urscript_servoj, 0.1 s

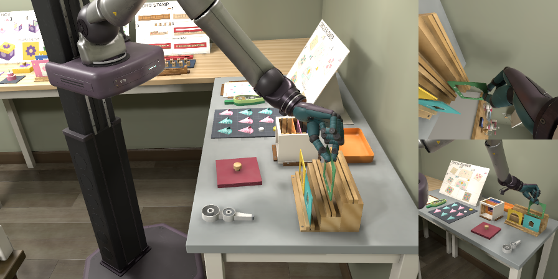R joints 5 65 24 86 33 -46 -94, 741 42 174, 48 -60 -64, 85 50 17, 0, tips 15 40 124, 17 52 125, 7 44 66, -10 40 59, -21 39 54. Torso joints 863. Base. Camera 981 -693 669, -54 67 -50, 81 59 -8
servoj([0.0848, 1.1292, 0.4132, 1.5000, 0.5844, -0.8056, -1.6340])
rq_move(255)
set_thumb([0.015, 0.040, 0.124])
set_index([0.017, 0.052, 0.125])
set_middle([0.007, 0.044, 0.066])
set_ring([-0.010, 0.040, 0.059])
set_little([-0.021, 0.039, 0.054])
set_torso([0.863])
set_base([0.000, 0.000, 0.0000])

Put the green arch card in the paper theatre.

servoj([0.0570, 1.0115, 0.4389, 1.6067, 0.6814, -0.8372, -1.6726])
set_thumb([0.016, 0.052, 0.120])
set_index([0.019, 0.040, 0.121])
set_middle([0.007, 0.044, 0.063])
set_ring([-0.010, 0.041, 0.057])
set_little([-0.021, 0.040, 0.052])
